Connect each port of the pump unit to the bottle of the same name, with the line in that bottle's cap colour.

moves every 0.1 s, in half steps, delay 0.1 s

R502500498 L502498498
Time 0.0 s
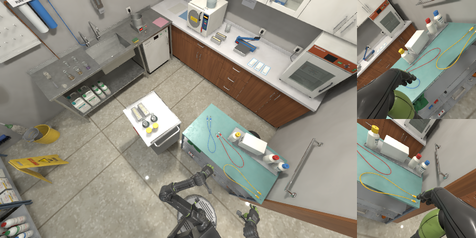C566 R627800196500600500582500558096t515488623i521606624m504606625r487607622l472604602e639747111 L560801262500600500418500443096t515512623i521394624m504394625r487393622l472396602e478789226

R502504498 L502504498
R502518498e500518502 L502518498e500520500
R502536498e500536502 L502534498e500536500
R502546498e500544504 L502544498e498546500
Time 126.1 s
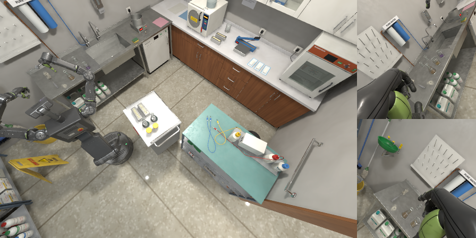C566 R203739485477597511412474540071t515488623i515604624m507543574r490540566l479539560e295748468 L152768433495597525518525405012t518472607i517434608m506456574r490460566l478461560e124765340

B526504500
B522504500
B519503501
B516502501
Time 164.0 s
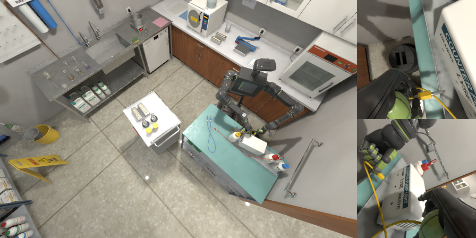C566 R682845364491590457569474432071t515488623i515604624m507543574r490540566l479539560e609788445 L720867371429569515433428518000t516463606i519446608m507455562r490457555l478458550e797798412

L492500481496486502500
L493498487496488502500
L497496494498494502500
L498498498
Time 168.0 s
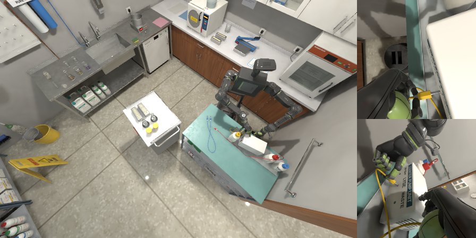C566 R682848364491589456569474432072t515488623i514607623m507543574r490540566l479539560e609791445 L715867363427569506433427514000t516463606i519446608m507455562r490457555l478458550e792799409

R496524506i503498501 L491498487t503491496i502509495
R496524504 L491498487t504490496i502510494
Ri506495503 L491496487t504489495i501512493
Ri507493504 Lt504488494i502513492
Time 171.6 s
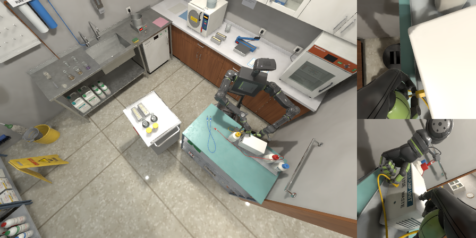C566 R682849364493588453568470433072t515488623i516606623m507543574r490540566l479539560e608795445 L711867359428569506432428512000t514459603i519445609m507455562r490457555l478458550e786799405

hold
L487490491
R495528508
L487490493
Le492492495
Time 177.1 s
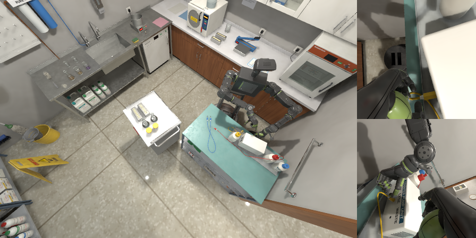C566 R692830376491590457569475432072t515488623i516606624m507543574r490540566l479539560e611778446 L717864360427568506433427514011t518472607i518434607m506456574r490460566l479460559e792797409

R498498502 L525440532
L524428544
L522430548
L518436544
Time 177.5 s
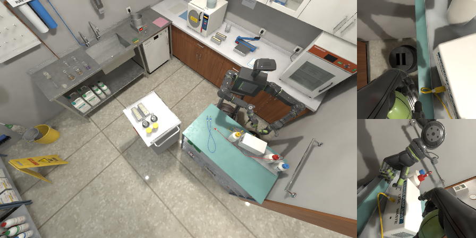C566 R692830376491590457569475432071t515488623i516606624m507543574r490540566l479539560e611778446 L723852366427568506433427514011t517471607i518435607m506456574r490460566l478461560e799794415

L511452531
L506470519
L501486510
hold
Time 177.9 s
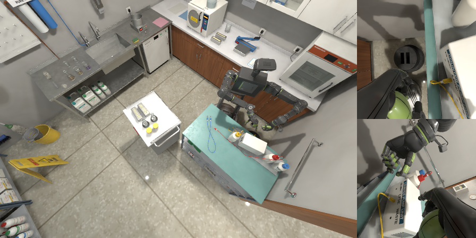C566 R692830376491590457569474432071t515488623i516606624m507543574r490540566l479539560e611778446 L726841373427568506433427514011t517471607i518435607m506456574r490460566l478461560e804792419

hold
hold
hold
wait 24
R491490509
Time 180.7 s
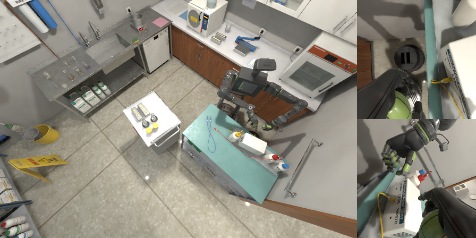C566 R692830376491590457569475432071t515488623i516606624m507543574r490540566l479539560e611778446 L726841373427568506433427514011t517471607i518435607m506456574r490460566l478461560e804792419

R479482516498502498500
R462468525498506496500 L498498504
R445456536499506494500
R434448543497508494500
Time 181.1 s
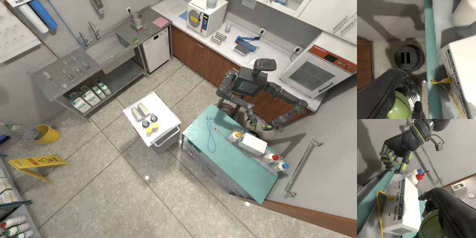C566 R688827379491589456567473431071t515488623i516606624m507543574r490540566l479539560e606776449 L726841373427568506433427514011t517471607i518435607m506456574r490460566l478461560e804792419

R428446546497508492500 L498496504
R424446544499508492500 L498488502496504498500
R422450542499508494500e444476572 L496474502494510500500e498486500
R420454540499508494500 L492452501490518499500
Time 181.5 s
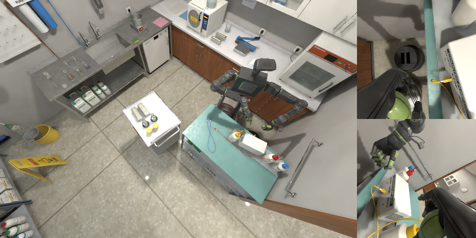C566 R672815388494589455561468428071t515488623i516606624m507543574r490540566l479539560e592772462 L726840373428569506433428515011t517471607i518435607m506456574r490460566l478461560e804792419

R418458539499510492500 L488432503486524499500
R414460539497512490500 L480422504484530499500
R411464537495514488500 L475424506482532501500
R407470532495518486500 L469430507482532501500
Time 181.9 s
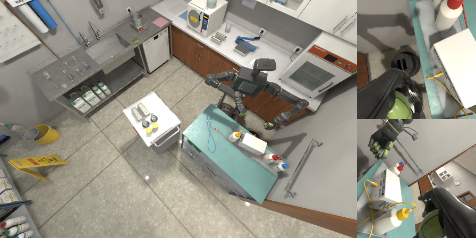C566 R654806396496588453553462424071t515488623i516606624m507543574r490540566l479539560e579770480 L723827374430570512437430534011t517471607i518435607m506456574r490460566l478461560e803787418

R405472530495522484500 L463436511482534501500
R405476528494524481500e471526586 L457444514482534501500
R406482524492524481500 L448452520482532501500
R404486522494524481500 L438460523482534501500e466472479
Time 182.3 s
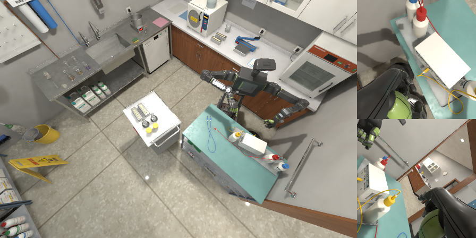C566 R633800402499586449536453419071t515488623i516606624m507543574r490540566l479539560e570776500 L715813376433572520449436558011t517471607i518435607m506456574r490460566l478461560e799783416

R404488520494522481500 L430468526482534501500
R408490518494520481500 L421478532482534501500
R418494517495518486500 L415486533482532501500
R443494513497514490500 L413492535482532501500
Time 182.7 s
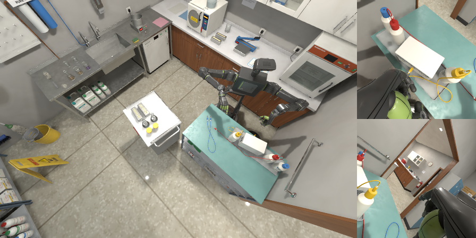C566 R612797406503583445514445418071t515488623i516606624m507543574r490540566l479539560e567784516 L700807381440575527467446577011t517471607i518435607m506456574r490460566l478461560e790778410

R467496507497510494500 L413496537482534501500e438480475
R488496503 L413498537484534501500e436480477
L413498535482532501500e430486476
L409500535482532502500e426490478
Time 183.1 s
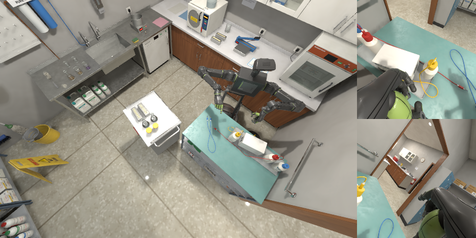C566 R603797407503582443505443418071t515488623i516606624m507543574r490540566l479539560e567787522 L680806389447579531488457590011t517471607i518435607m506456574r490460566l478461560e777774404

L411504533482532502500e427494482
L413510527482534501500e427496486
L418516519482534501500e429502488
L421524509482534501500e433512488
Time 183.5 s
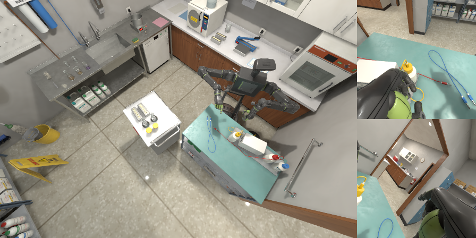C566 R603797407503582443505443418071t515488623i516606624m507543574r490540566l479539560e567787522 L660807395455584532512470595011t517471607i518435607m506456574r490460566l478461560e760772400

L424532502482532502500e435518491
L429546490482532502500
L431556480482532501500
L436566471482532501500
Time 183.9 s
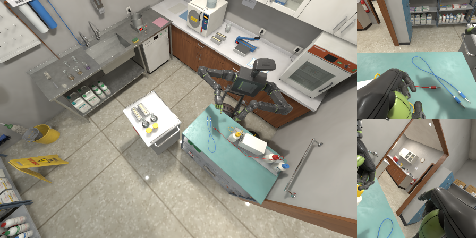C566 R603797407503582443505442418071t515488623i516606624m507543574r490540566l479539560e567787522 L642815395463588530536484592011t517471607i518435607m506456574r490460566l478461560e746776398

L443574463484532503500
L447580459484530503500
L451584460484528501500e454554502
L459588466488522501500e453550506
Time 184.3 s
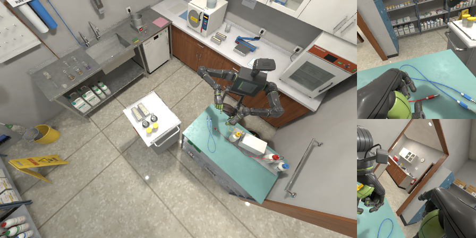C566 R603797407503582443505443418071t515488623i516606624m507543574r490540566l479539560e567787522 L628832388470592527558495581011t517471607i518435607m506456574r490460566l478461560e734787397

Re500498500 L466592475492514501500
L475590484
R504494502500500500500 L481580488
L493566493
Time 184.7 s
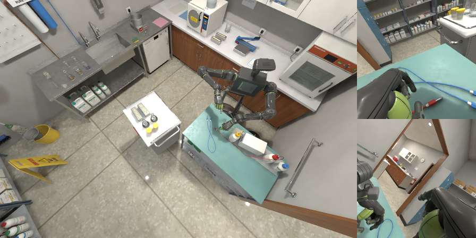C566 R603796407503582442505442419071t515488623i516606624m507543574r490540566l479539560e567786522 L620852382474593525567500574011t517471607i518435607m506456574r490460566l478461560e725798399

L496536496498500502500
L500514498
hold
hold
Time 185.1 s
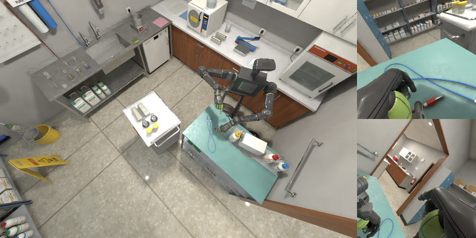C566 R603797407503582443505443418071t515488623i516606624m507543574r490540566l479539560e567786522 L618862380473593524567500574011t517471607i518435607m506456574r490460566l478461560e722804400

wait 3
R506500499 L506498500
L508498501
R506498500 L506498500
hold
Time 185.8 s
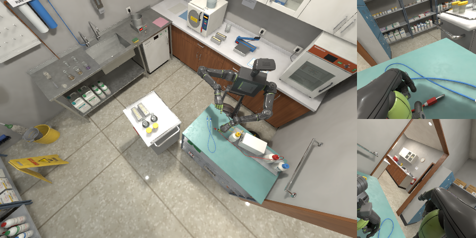C566 R603797407503582443505443418071t515488623i516606624m507543574r490540566l479539560e567786522 L619862380473593524567500574011t517471607i518435607m506456574r490460566l478461560e723804400

hold
hold
hold
L502504502500498500500
L500514504
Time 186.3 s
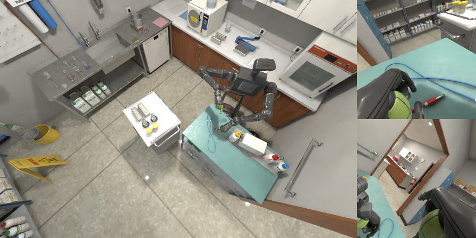C566 R604797407503582443505443418071t515488623i516606624m507543574r490540566l479539560e567786522 L619862380473593524567500574011t517471607i518435607m506456574r490460566l478461560e723804400

L495530508500498500500
L491542509500496500500
L491550509500494500500
L491552509
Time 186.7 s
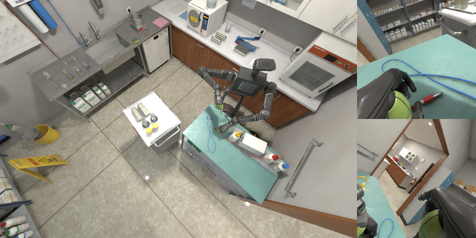C566 R604797407503582443505443418071t515488623i516606624m507543574r490540566l479539560e567786522 L617871382473593523565500576011t517471607i518435607m506456574r490460566l478461560e720808401

L496538506500498502500
L500522506
L502512502
L502512502
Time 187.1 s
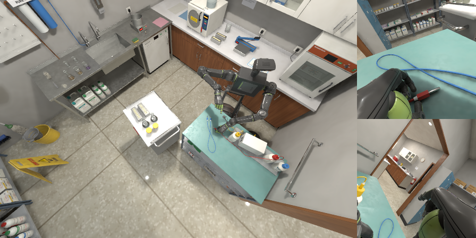C566 R604797407503582443505443418071t515488623i516606624m507543574r490540566l479539560e567786522 L615879383472593523564500577011t517471607i518435607m506456574r490460566l478461560e718814403

L502512502
L502510500
L502504500
L504506500
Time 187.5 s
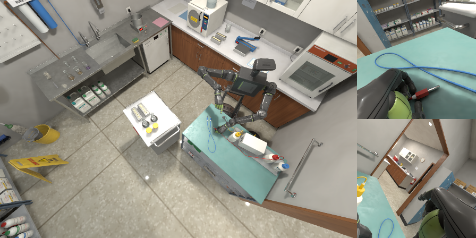C566 R604797407503582443505443418071t515488623i516606624m507543574r490540566l479539560e567786522 L615881383472593523564500577011t518472606i518435607m506456574r490460566l478461560e717816404

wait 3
Lt499501501
L502504502t499496501i500505501
L502500502
L504498502i500505500
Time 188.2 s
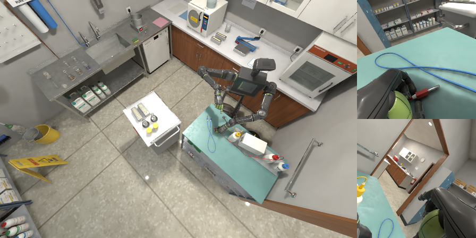C566 R604797407503582443505443418071t515488623i516606624m507543574r490540566l479539560e567786521 L615881383472593523564500577010t518471606i518436608m506456574r490460566l478461560e717816404

L504498500t500497500i501506500
Li501506500
Lt499501499i500501499
Lt500498498i501502497m500500498r500500498l501499499
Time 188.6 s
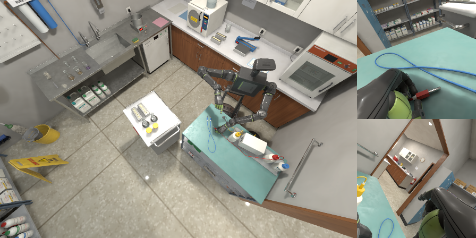C566 R604797407503582443505443418071t515488623i516606624m507543574r490540566l479539560e567786522 L615881382472593523564500577004t518468607i518441609m506456574r490460566l478461560e717816404

Lt500496497i501504496m500500497r500500497l501500497
Lt500498499i500502499m500500497r500500497l501500497
L502496502t500501500i500501500m500500497r500500497
Lt500499501i500502501m500500497r500500497l500500498
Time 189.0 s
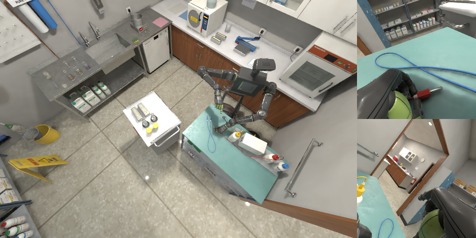C566 R604797407503582443505443418071t515488623i516606624m507543574r490540566l479539560e567786522 L615881382472593523564500577002t518466605i519443606m506456571r490460563l479461557e717816404

Li500502500m500500497
Lt500498500m500500497r500499498l500499498
Lt500497499i500502499
hold
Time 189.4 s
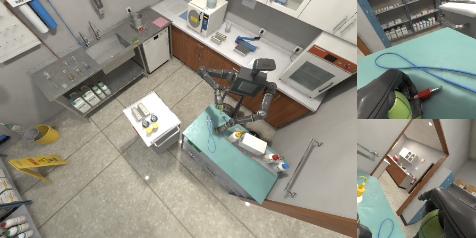C566 R604797407503582443505443418071t515488623i516606624m507543574r490540566l479539560e567786522 L615881383472593523564500577001t518466606i519444607m507456568r490459561l479461555e717816404

Li500503499
hold
hold
hold
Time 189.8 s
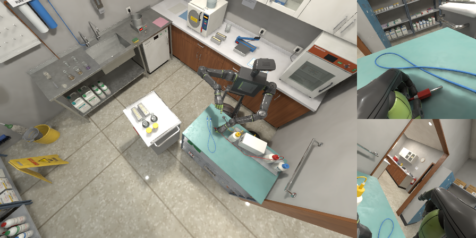C566 R604797407503582443505443418071t515488623i516606624m507543574r490540566l479539560e567786522 L615881383472593523564500577000t518466606i519445607m507456567r490459560l479460554e717816404

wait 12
L506498499t500499499i500501499
L508498497t500499500i500501500e498492498
Lt500502500i500498500e498494500
Lt500505501i500496500
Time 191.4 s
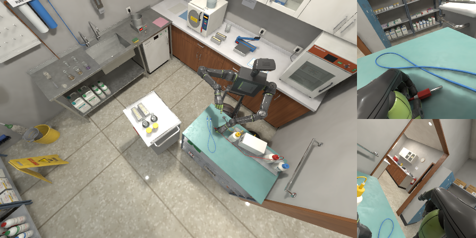C566 R604797407503582443505443418071t515488623i516606624m507543574r490540566l479539560e567786522 L616881382472593523564500577000t518466606i519444607m507456567r490459560l479460554e718815403

Lt500506500i499492500m500500502r500500501l500500501
Lt500503500i499494500m500500504r500501503l500500502
Lm500500506r500501504l500500503
Lr500500504
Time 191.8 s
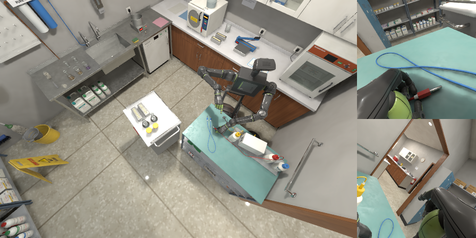C566 R604797407503582443505443418071t515488623i516606624m507543574r490540566l479539560e567786522 L616881382472593523564500577009t518471606i518437607m507456569r490459561l479460555e718815403

Lt500496500i501504500m500500504r500500503l500501504
hold
Lt500496500i500505500
Lt500497500i500505500
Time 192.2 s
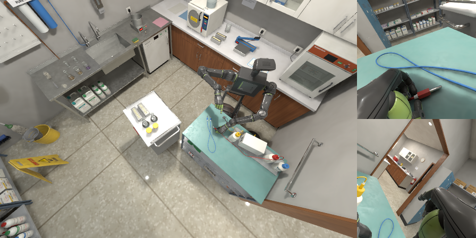C566 R604797407503582443505443418071t515488623i516606624m507543574r490540566l479539560e567786522 L616881382472593523564500577005t518468606i519440608m507457574r490460566l478461559e718815403

Li500505500
Lt500498500i501505500
Lt500501500i500501500
Lt500499498i500502498m500500499r500500499l501500499
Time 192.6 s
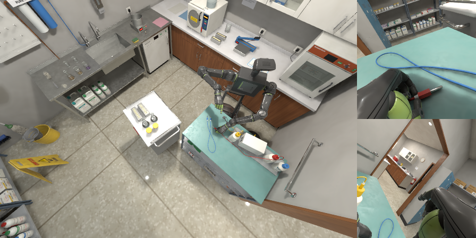C566 R604797407503582443505443418071t515488623i516606624m507543574r490540566l479539560e567786522 L616881382472593523564500577000t518466606i519444608m507457574r490460566l478461560e718815403

Lt501496497i501504497m500500497r500500497l501500497
Lt501495497
Lt500496499m500500497r500500497l501500497
Lt500498500i500502500m500500497r500500497
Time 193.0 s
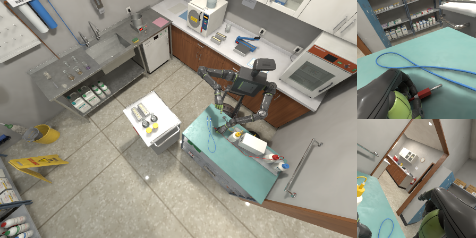C566 R604797407503582443505443418071t515488623i516606624m507543574r490540566l479539560e567786522 L616881382472593523564500577000t518465605i519446607m507456572r491460563l479461558e718815403

Lm500500497l500500498
Lm500500497r499499498
Lt500497499i500503499l500499499
hold
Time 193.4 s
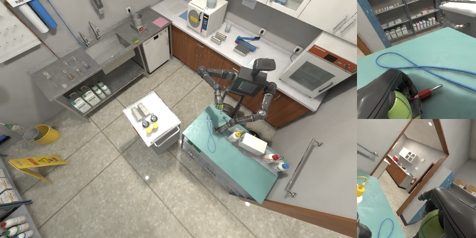C566 R604797407503582443505443418071t515488623i516606624m507543574r490540566l479539560e567786522 L616881382472593523564500577000t518465606i519446608m507456568r490460560l479461555e718815403

hold
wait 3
Lm500500499r500499499l500499499
Lt500496499
Li500504498
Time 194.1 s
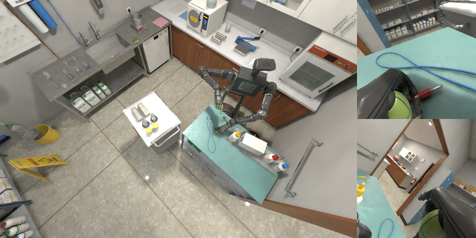C566 R604797407503582443505443418071t515488623i516606624m507543574r490540566l479539560e567786522 L616881382472593523564500577000t518465606i519446608m507456567r490459559l479459554e718815403

Li501504498m500499499l500500499
Lr500500499
hold
Lm500500499r500499499
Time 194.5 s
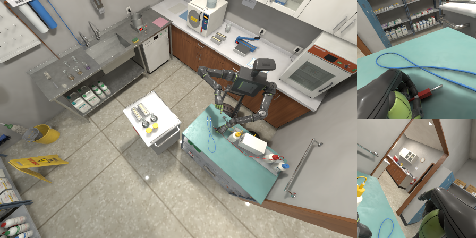C566 R604797407503582443505443418071t515488623i516606624m507543574r490540566l479539560e567786522 L616881382472593523564500577000t517465606i519446608m507455566r490458558l478459553e718815403

Lt501496498l501500499
Lr500499499
Li501505498m500500499
Lt500495498r500500499l500499499
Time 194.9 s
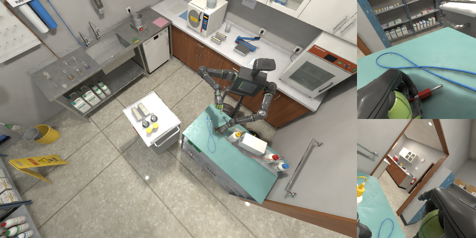C566 R604797407503582443505443418071t515488623i516606624m507543574r490540566l479539560e567786522 L616881382472593523564500577000t518465606i519446608m507456565r490457557l479459552e718815403

Lm500500499
hold
Li500505497m500499499r500499499
hold
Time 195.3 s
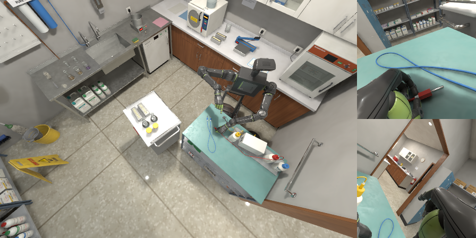C566 R604797407503582443505443418071t515488623i516606624m507543574r490540566l479539560e567786522 L616881382472593523564500577000t517465606i520446608m507455564r490457557l478458551e718815403

Lt501494497
hold
hold
L504488500i501506497
L504478500t501491496i502508495m500501500
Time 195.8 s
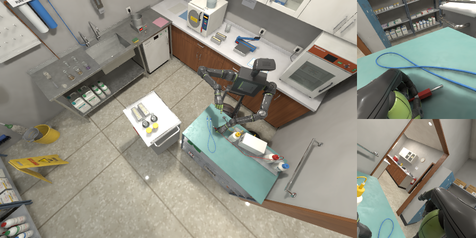C566 R604797407503582443505443418071t515488623i516606624m507543574r490540566l479539560e567786522 L616881382472593523564500577000t517464606i519446608m507455563r490457556l478458551e718815403

L504460500t502487493i503512492
L504444500t502486493
L504420494502496498500i502512492
L505406490504492498500e503446490
